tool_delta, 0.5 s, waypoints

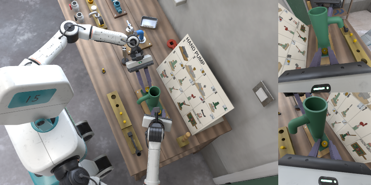R 111 1292 411, 12 77 63, 98 0 -19, 37. L 56 1293 533, 29 64 -71, -92 -1 -39, 27. Base. Camera 1375, 1 93 37, 100 -1 0

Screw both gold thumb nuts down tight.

R500500500 L500500500495500506515 B500500500
